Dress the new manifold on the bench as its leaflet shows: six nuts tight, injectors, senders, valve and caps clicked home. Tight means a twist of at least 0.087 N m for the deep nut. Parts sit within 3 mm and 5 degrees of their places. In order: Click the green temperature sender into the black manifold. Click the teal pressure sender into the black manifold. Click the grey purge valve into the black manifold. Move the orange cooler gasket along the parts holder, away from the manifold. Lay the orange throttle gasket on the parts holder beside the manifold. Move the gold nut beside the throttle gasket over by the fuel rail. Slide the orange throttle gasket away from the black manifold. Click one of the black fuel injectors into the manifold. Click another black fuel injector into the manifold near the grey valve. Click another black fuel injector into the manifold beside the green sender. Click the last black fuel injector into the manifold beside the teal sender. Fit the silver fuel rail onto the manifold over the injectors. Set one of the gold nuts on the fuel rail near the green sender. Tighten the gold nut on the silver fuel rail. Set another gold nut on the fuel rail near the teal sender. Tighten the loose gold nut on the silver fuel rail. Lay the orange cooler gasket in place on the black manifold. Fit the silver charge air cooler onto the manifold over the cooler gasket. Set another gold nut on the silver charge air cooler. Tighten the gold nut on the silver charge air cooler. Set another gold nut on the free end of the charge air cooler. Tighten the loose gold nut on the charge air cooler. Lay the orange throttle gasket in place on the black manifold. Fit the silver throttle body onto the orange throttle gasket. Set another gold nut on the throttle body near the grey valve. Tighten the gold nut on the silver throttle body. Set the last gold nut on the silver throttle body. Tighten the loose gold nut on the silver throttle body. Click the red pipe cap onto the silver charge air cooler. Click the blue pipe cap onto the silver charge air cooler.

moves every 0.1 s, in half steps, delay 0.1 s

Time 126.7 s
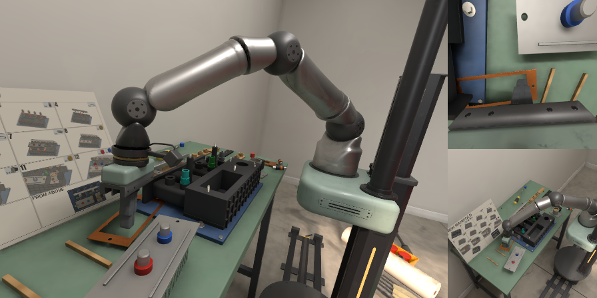C515 R460575346499599490486490401000e532478394

R500526500
R500520500
hold
R500504500
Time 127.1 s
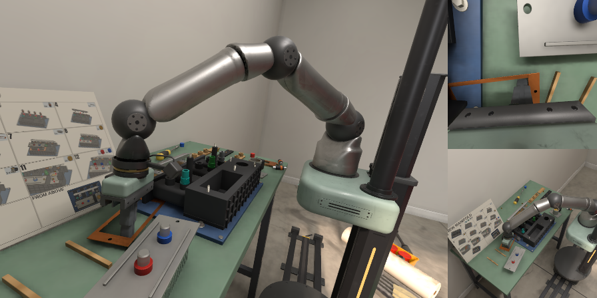C515 R460580346499599490486490401000e530481394

hold
hold
R501500494
R501500486
R502500482
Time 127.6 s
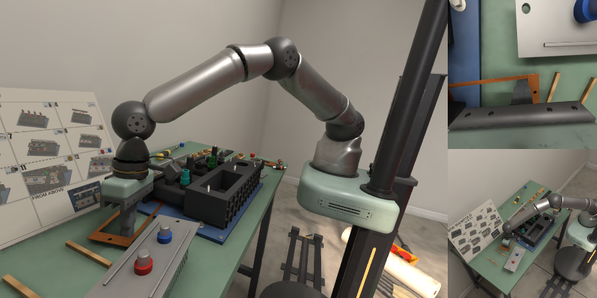C515 R460581346499599490486490401000e530481393

R502500482
hold
hold
R502500484496500501500
hold
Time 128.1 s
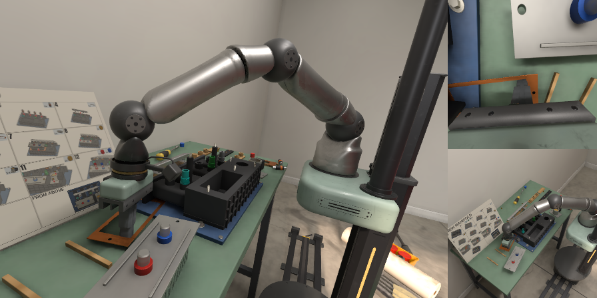C515 R460580345499600491486491401000e530482392

hold
R502500476
R503500470
hold
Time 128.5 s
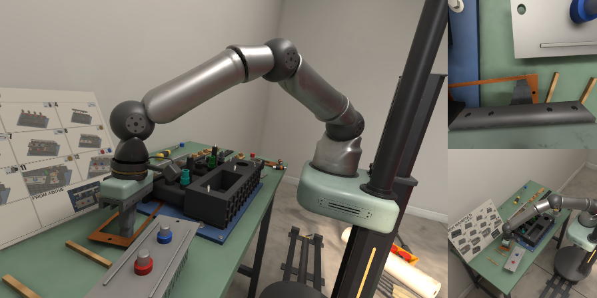C515 R460580345499600491486491401000e530483392

hold
hold
hold
R503500470
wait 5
